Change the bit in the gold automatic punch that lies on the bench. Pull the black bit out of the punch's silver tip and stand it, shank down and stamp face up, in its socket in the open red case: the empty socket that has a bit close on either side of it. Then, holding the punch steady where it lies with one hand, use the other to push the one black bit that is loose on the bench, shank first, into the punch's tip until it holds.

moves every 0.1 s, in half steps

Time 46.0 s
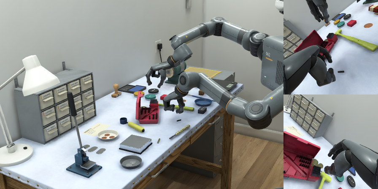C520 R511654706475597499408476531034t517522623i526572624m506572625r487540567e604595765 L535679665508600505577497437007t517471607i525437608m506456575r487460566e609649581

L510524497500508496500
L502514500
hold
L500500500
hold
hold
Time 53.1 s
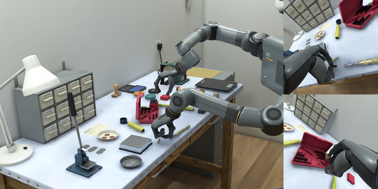C520 R523659684481598497411484542034t517522623i526572624m506572625r487540567e591599755 L518684608513599505595489469000t517464608i524448609m506456567r487459560e617647563

R555524392493516489500
R557526392493516489500
R557526394493516489500
R552526395495516491500
R546526399495516491500
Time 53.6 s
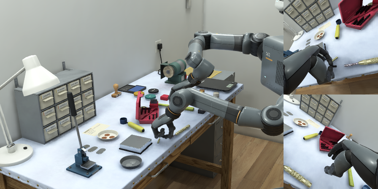C520 R539666655490599494418495556034t517522623i526572624m506572625r487540567e576607731 L518684608513599504595489469000t517464607i524448609m506456567r487459560e617646563

R532530417495512493500
R513530437496506496500
R502522462
R500510486498500500500
R498502498498500500500
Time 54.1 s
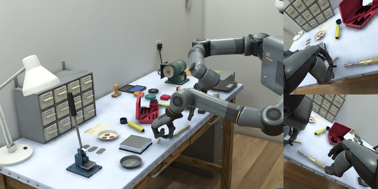C520 R543673640493599492421500562034t517522623i526572624m506572625r487540567e573612716 L518684608513599505595489469000t517464607i524448609m506456567r487459560e617646563

hold
hold
hold
R500506500t500504500i500496500m500496500 L502504502502498500500
R500500500 L500500500500500500500
Ri500496500
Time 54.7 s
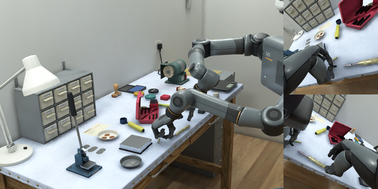C520 R543673640494599492421500562028t517524623i526569624m506569625r487540567e573613716 L518684608513599505595489470000t517464607i524448609m506456567r487459560e617647563

Rt500503500i500499500r500500499
Rt500503500i500499500m500498500r500500497
Rt500503499m500498499
Rt500499500m500501500r500499500
Rm500501500r500500502
hold
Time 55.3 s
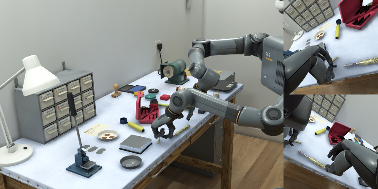C520 R543673640494599492421500562025t517526623i525568624m506567624r487540566e573612716 L518684608513599505595489469000t517464607i524448609m506456567r487459560e617647563

hold
R502500502r500500501 L500498500498498496500
R504500504 L500498502495494493500
R505502507 L500502504493492489500e483482508
R507506509 L502506504491490487500
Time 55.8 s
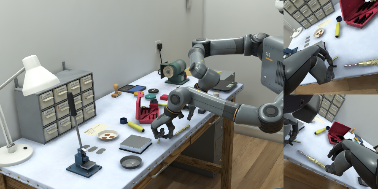C520 R544673641494599492421500562025t517526623i525568624m506568624r487540567e573612716 L518684608519598502595482474000t517464607i524448609m506456567r487459560e614644564

R503516506 L502508504491490487500e482482512
R502528504498500502500 L505514507493492489500e487484509
R500536502 L505516507495494491500e489486505
R498538502498500504500 L505516507495494491500e489488507
R500532500 L505514505495494491500e491492509
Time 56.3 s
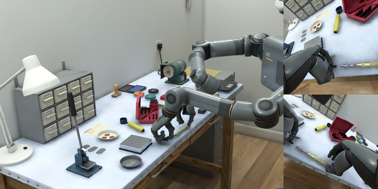C520 R544682642492599490421500562025t517526623i525568624m506568624r487540567e573616717 L520688610529596498594471483000t517464607i524448609m506456567r487459560e610640567

R500522500498502502500 L504508504
L502504502
R500504500498500500500 L502502500
L502502500500500498500
hold
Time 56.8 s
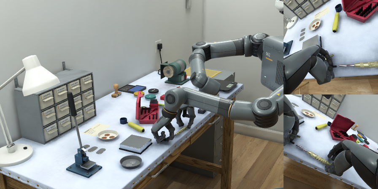C520 R544684642491599489422500562025t517526623i525568624m506568624r487540567e574618718 L520689610530595497594470484000t517464607i524448609m506456567r487459560e610640567

hold
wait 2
R500504500
R500508500
R500510500
R500510500
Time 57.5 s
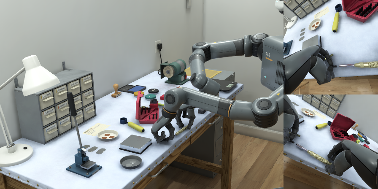C520 R543685642491599489422500562025t517526623i525568624m506568624r487540567e574618717 L520689610530595497594470483000t517464607i524448609m506456567r487459560e610640568

R500512500
R502512500
R502498500
R502498498
Rm500501501
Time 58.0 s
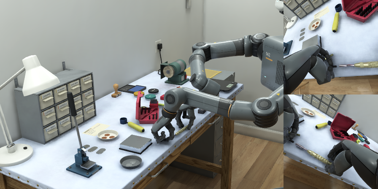C520 R543686642491599489422500562025t517526623i525568624m506567624r487540567e574618717 L520689610530595497594470483000t517464607i524448609m506456567r487459560e610640568

hold
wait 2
R500504500
R500508498t500502500i500498500m500498500
R500508498t500505500i500496500m500496500
hold
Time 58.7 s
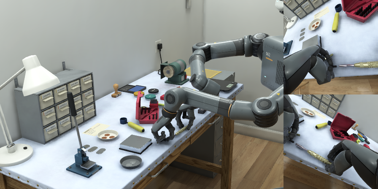C520 R543686642491599489422500562021t517528624i525565624m506566624r487540567e574618717 L520689610530595497594470483000t517464607i524448609m506456567r487459560e610640568

Rt500504500i500496500
Rt500498500i500496500m500496501
Ri500496500
Ri500496500m500496501
Ri500496500m500496500
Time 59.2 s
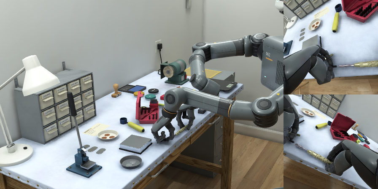C520 R543686642491599489422500562017t517527624i525560625m506562624r487540567e574618717 L520689610530595497594469483000t517464607i524448609m506456567r487459560e610640568

Ri500496500m500496500
Ri500501500m500496500
Ri500501500m500496501
hold
Rm500497501
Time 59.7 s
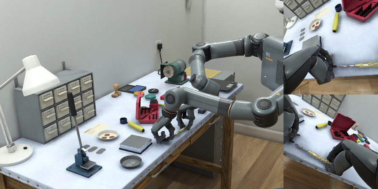C520 R543686642491599489422500562014t517527624i525559625m506557624r487540567e574618717 L520689610530595497594470483000t517464607i524448609m506456567r487459560e610640568

Rt500501500m500501501
Rt501513497i500494498m500496498r500500499
Rt502524493i499489496m500491496r500500497
Rt503531488i499485494m500487493
Rt503528489r500500497
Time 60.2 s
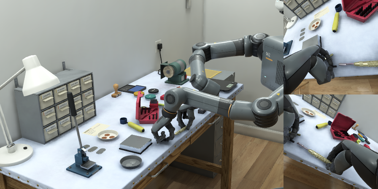C520 R543686641491599489422500562008t517532623i524556624m506556623r487540564e574618717 L520689610530595497594469484000t517464607i524448609m506456567r487459560e610640568

Ri499486494m500485493r500500497
Rr500500497
Rr500500497
Rr500500497
L498502502
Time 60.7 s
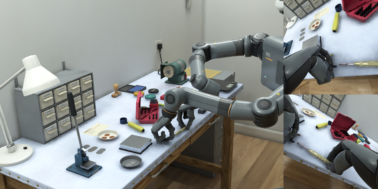C520 R543686641491599489422500562007t517532623i524556624m506556624r487540560e574618717 L520689610530595497594469484000t517464607i524448609m506456567r487459560e610640568

Rr500501497 L497502506502502498500
L497504508502504498500
L497504510502504498500
L499504508502504498500
Rr500501499 Lt502497499
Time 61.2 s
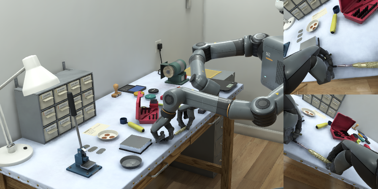C520 R543686641491599489422500562007t517532623i524556624m506556624r487541557e574618717 L520689612532595498593469480000t517464607i524448609m506456567r487459560e609640569

hold
hold
L500502500502500500500
L500502500504500502500
L500502502505500507500
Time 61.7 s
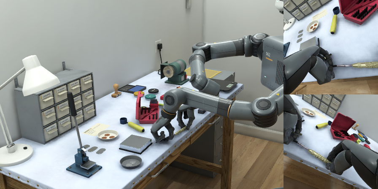C520 R543686641491599489422500562007t517532623i524556624m506556624r486542556e574618717 L520690612530595500593471479000t518464607i524448609m506456567r487459560e609640569

L500502500505500509500
L500500500505500507500
L500500500505500505500
hold
hold
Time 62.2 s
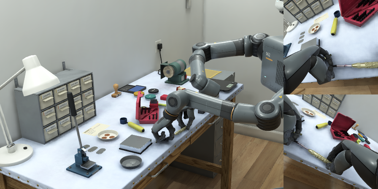C520 R543686641491599489422500562007t517532623i524556624m506556624r486542556e574618717 L520690612525597504595476478000t518464607i524448609m506456567r487459560e612643566

L498500500
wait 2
L500500500500502500500
L498500500500506500500
L498500500500508498500
L498500500502510498500
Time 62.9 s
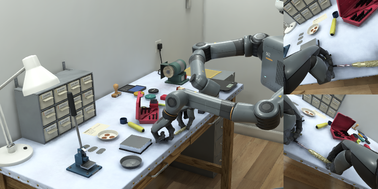C520 R543686641491599489422500562007t517532623i524556624m506556624r486542556e574618717 L520690613526596503593475474000t518464607i524448609m506456567r487459560e612642566

L498502498502510500500
L500502498500508500500
hold
hold
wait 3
L502500502
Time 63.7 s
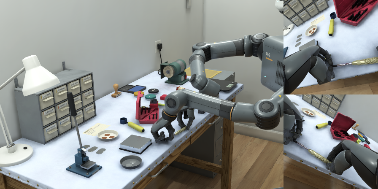C520 R543686641491599489422500562007t517532623i524556624m506556624r486542556e574618717 L520690612526596502592476469000t518464607i524448609m506456567r487459560e611642566

L504500504
L504502504
Lt500498500
L504500504
L507500507
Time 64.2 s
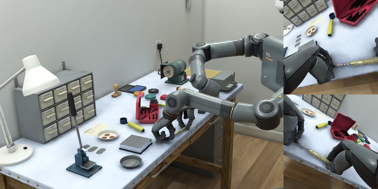C520 R543686641491599489422500562007t517532623i524556624m506556624r486542556e574618717 L521690614526597502592476469000t517464608i524448609m506456567r487459560e612642566

L507500509
L505502509
L505502507
hold
hold
hold
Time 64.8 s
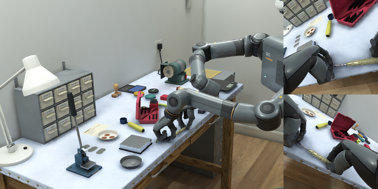C520 R543686641491599489422500562007t517532623i524556624m506556624r486542556e574618717 L522690615526597502592476469000t517464608i524448609m506456567r487459560e612643566

hold
hold
Lt500499500i500501500
Lt500501500i500499500
Lt500502500i500498500
Lt500503500i500497500
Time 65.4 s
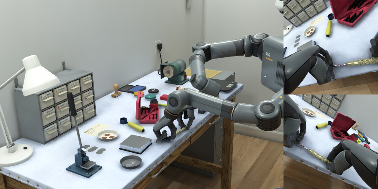C520 R543686641491599489422500562007t517532623i524556624m506556624r486542556e574618717 L522690615526596502592476469000t517465608i524447609m506456567r487459560e612643566

Lt500503500i500497500
Lt500505500i501493500m500500501r500500501
L498500500t500502500i501491501m500500504r500501504
Li501491501m500500506r500501505
Lr500501505
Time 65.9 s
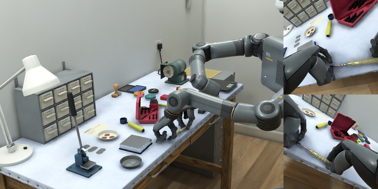C520 R543686641491599489422500562007t517532623i524556624m506556624r486542556e574618717 L522690615526597502592476469005t517469608i525439609m506456572r487460564e612643566

Lm500500504
hold
Lr500500501
hold
L496502498i500499501
L493500491i500500501
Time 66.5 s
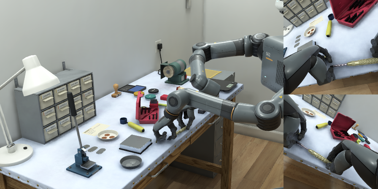C520 R543686641491599489422500562007t517532623i524556624m506556624r486542556e574618717 L522690615526597502592476469005t517469608i525437609m506456574r487460567e612643566

L489500487500502498500t500498500i500501501
L490500485504506498500t500495500i499505500
L491502487510512499500i499506500
L495502487514518500500i499506499
L499502490518524500500t500498500i499506500
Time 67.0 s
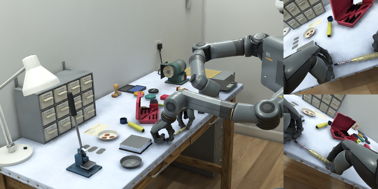C520 R543686641491599489422500562007t517532623i524556624m506556624r486542556e574618717 L520690611527596507588478457000t517464608i525444609m506456574r487460567e612642566

L501502492520526498500t500498500i499506500
L503502492520526498500t500497500i499505500
L501500494516520500500t500496499
L501502494510514499500t500495499
L500502498504508498500t501499499i500502499
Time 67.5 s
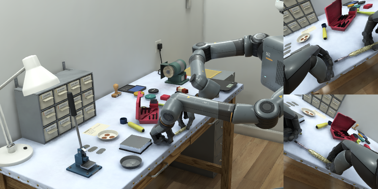C520 R543686641491599489422500562007t517532623i524556624m506556624r486542556e574618717 L521690610530594515577485439000t517460608i524449609m506456574r487460567e611641567

Lt501499499i500503498m500500498r500500498
L500500500t501499499m500500497r500500497
hold
Rt504527489m500485492r500501500 Lm500500497r500500497
L504502502m500500497
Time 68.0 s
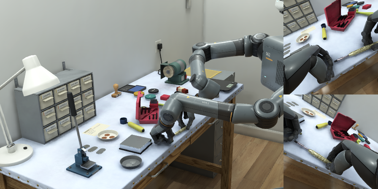C520 R543686641491599489422500562007t517532623i524556624m506556624r486543556e574618717 L521690610530594515577485438000t517461608i524450609m506456571r487460563e610641567

L507502505r500499498
L509502507
L507502509
L509502511i500502499
L511500513
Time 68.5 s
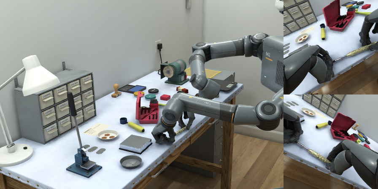C520 R544686642491599489422500562007t517532623i524556624m506556624r486543556e574618717 L523690611530594515578485439000t517461608i524450608m506456569r487459562e612643566

L512502518
R498506498500500500500 L512502518
L510502517
Li500501500
hold
Lt500499499
hold
L505502511
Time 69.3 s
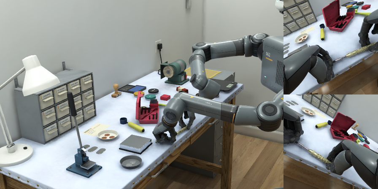C520 R544686642492599489422500562007t516532623i524556624m506556624r486543556e574618717 L523690612530594515578485439000t517462607i524451608m506456569r487459562e613643565

L501502506i500499500
L494502501
L491502495
R496506498 L489500491i500501500
L489500491502498500500i500501500
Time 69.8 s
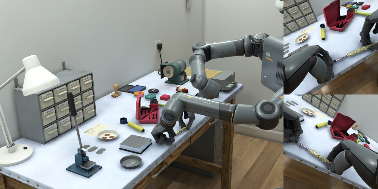C520 R544686642492599489422500562007t517532623i524556624m506555624r486543556e574618717 L522690611531594515577485438000t517461607i524449608m506456569r487459562e611642567

L491500495504492498500t500501500i500498500m500500501r500500501
L494500501506484497500t500506500i501492500m500500504r500501503
L496498504510476497500t500509501i501488500m500500506r500501505
L496498504513472495500i501490501
L494500503515470494500t500504501e516510486
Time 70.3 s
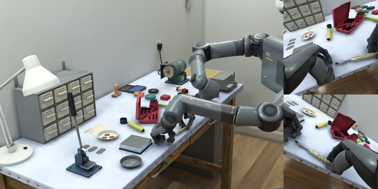C520 R544686642491599489421500562007t517532623i524556624m506555624r486543556e574618717 L520689612529592527586487451004t517469608i525439609m506456574r487460566e613644565

L493500505515472496500i500499500
L495500505510478497500
L498500504506484497500
L498500500504492498500
hold
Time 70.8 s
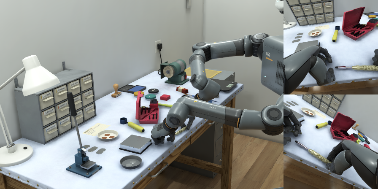C520 R544686642491599489422500562007t517532623i524556624m506555624r486543556e574618717 L519689613526588541594488467006t517470608i525438609m506456575r487460567e616647563

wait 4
L498502502
hold
hold
hold
L502504500
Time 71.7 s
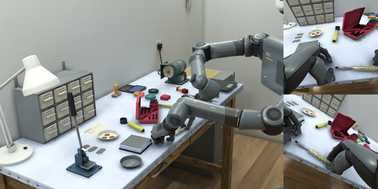C520 R544686642491599489422500562007t517532623i524556624m506555624r486543556e574618717 L519689613526588541594488467006t517470608i525438609m506456575r487460567e616647563

L504504504500498500500
L507506509
L509506511
L511506511
L509504509500498500500
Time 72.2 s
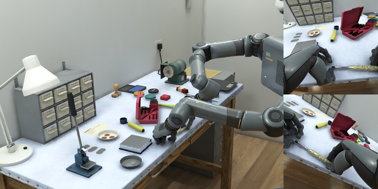C520 R544686642491599489422500562007t517532623i524556624m506555624r486543556e574618717 L521690616525588541594488467006t517470608i525438609m506456575r487460567e618648563

L507502507
L503502506
L502502504
hold
hold
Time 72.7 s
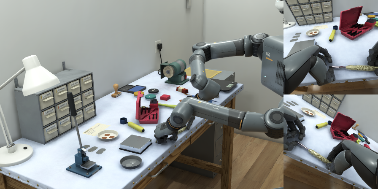C520 R544686642491599489422500562007t517532623i524556624m506555624r486543556e574618717 L523690617525588541594488468006t517470608i525438609m506456575r487460567e619649562

hold
Lt501494499i500505500
hold
hold
Lt500497500i500505500
Lt500503500i500505500
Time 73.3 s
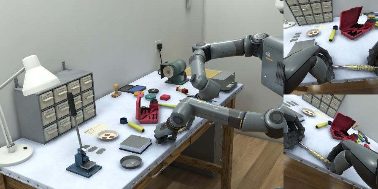C520 R544686642491599489422500562007t517532623i524556624m506555623r486543556e574618717 L523690617525588541594488468000t517464608i525444609m506456575r487460567e619649562

hold
Lt500501500i500501500
Lt500496499i500502499m500500499r500500499
Lt500494498i500502498m500500497r500500497
Li500503498
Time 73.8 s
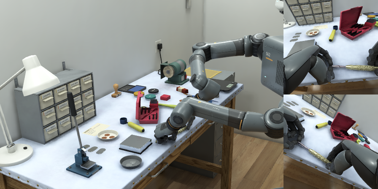C520 R544686642491599489422500562007t517532623i524556624m506555623r486543556e574618717 L523690617525588541594488468000t517465607i524447608m506456573r487460565e619649562

L498502498m500500497r500500497
Lt501496499m500500497r500500497
L496500496498502498500m500500497r500500497
L495500495m500500497r500500497
L494500497500500500500i500503499m500500497r500500497
hold
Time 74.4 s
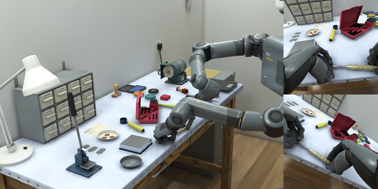C520 R544686642491599489422500562007t517532623i524556624m506555623r486543556e574618717 L522690616526588540594487468000t517464607i524448608m506456568r487460560e618649563

Lm500500497r500499498
L498502498
hold
Lt501498499i500502499
Lt499500500i500500501m500500501r500501501
Lt500501500i500499500
Lt500502500i500498500
Lt500503500i500497500
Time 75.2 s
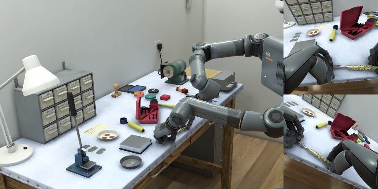C520 R544686642491599489422500562007t517532623i524556624m506555623r486543556e574618717 L522690616525588540594488468000t517465608i525447609m506456566r487460559e618649562

Lt500503500i500497500
Lt500506500i501491500m500500503r500500503
Lt501504500m500500506r500500505
Lt500502500m500500506r500500506
Lm500500505
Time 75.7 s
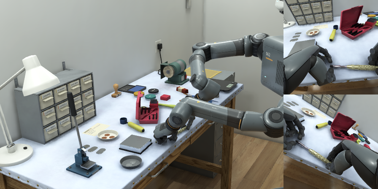C520 R544686642491599489422500562007t517532623i524556624m506555623r486543556e574618717 L522690616525588540594488468007t517470608i525437609m506456572r487460563e618649562

Lm500500503r500500503
hold
Rt502514496i499493498m500492496 Lm500500501
Rt499500500i500499500m500499500
Rt500499500i500501500m500501500
Rt500499500i500502500m500502500
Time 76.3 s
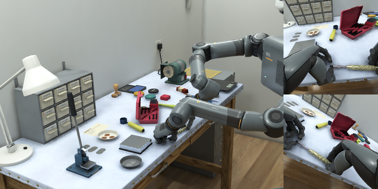C520 R544686642491599489422500562010t517529624i524556624m506555624r486543556e574618717 L522690616525588540594488468007t517470608i525437609m506456575r487460566e618649563

Rt500499500i500503500m500503500
Rt500499500i500503500m500504501
Rt500493500i501509500m500513501r500498504
Rt500492500i501509501m500515502r500497506
Rt500491500m500516502r500497507
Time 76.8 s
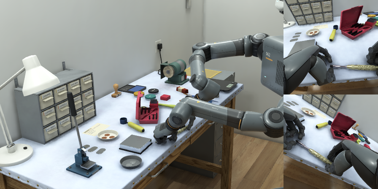C520 R544686641492599489422500562023t517525623i525565624m506563623r487541560e574619717 L522690616526588540594488468007t517470608i525437609m506456575r487460566e618649563

Rt500496500i500504500m500513502r500499506
Rt500502500i500502500m500512502r500500504 L498498498
Rm500510502r500500503 L496494498
L495484495
Rm500506503r500500501 L493472491
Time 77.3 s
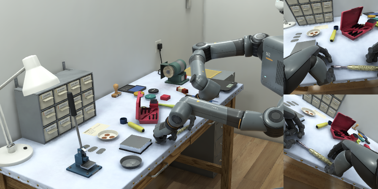C520 R544686641491599489422500562030t517524623i526569625m506572623r487540566e574618717 L521689615525588540594488468007t517470608i525437609m506456575r487460566e618648562

R498502502m500505503 L490458483t500506500i500494500
R498500502m500504503 L489448473
R498492502m500503503 L488438460
R500478500 L488432450
R499460506498500502500t500494500i501506500m500504500 L488430448
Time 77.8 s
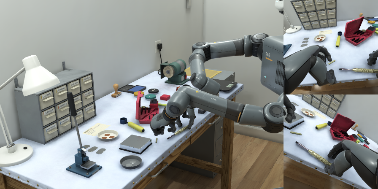C520 R543684641491599489422500562032t517524623i526569625m506576627r487540567e573617717 L518674607525588540594488468015t517476608i526431609m506456575r487460566e616641559

R498448520496500504500m500500498 L492432449
R493446540491500507500t500495500m500499498 L493442459
R489446561486500513500 L495460471
R487448577484500514500 L498478486
R488450583482500516500 L498492496
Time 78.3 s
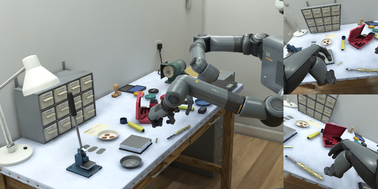C520 R541669654483596479421499562040t517519623i526575625m506575625r487540567e578609735 L517661597526588540594487468016t517476608i526431609m506456575r487460566e614634557

R488452583482500516500
R487452579482500516500 L500500500
R488460565484500512500
R492474547489500509500
R495484526493500505500
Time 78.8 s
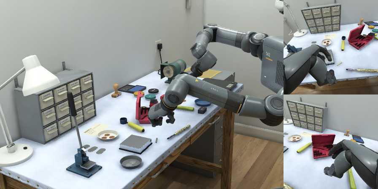C520 R537658672471589465421499562040t517519623i526575625m506575625r487540567e594601758 L517660597526588540594487468016t517476608i526431609m506456575r487460566e614634557

R499494510
hold
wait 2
R500500500
hold
L502498500
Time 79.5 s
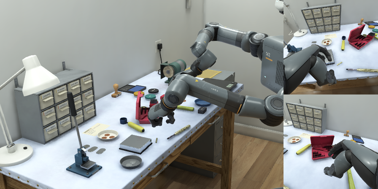C520 R537657673470588464421499562040t517519623i526575625m506575625r487540567e595600759 L517660597526588540594487468016t517476608i526431609m506456575r487460566e614634557

hold
hold
hold
hold
hold
